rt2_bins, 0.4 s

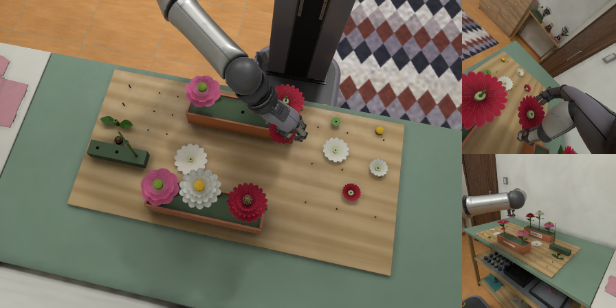R 516 -36 999, 1 0 -100, 26 96 1, 61, tips 13 3 105, 20 76 105, 5 77 105, -9 35 51. Base. Camera 886 -65 1859, -31 -8 -95, -21 98 -1

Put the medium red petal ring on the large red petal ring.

0 85 129 156 128 127 111 111 128 128 128 128 128 128 128 128 128 128 128 128 128 128 128
